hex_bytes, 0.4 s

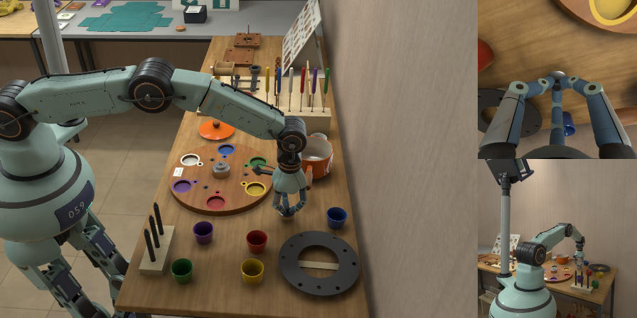R 111 842 844, 0 100 0, 77 0 64, 10, tips 0 -14 146, 11 6 146, -11 6 146. Base. Camera 882, -2 62 79, 100 3 0

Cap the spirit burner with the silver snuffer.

BC07A367F800800800FFF800800800800800800800800800800800800
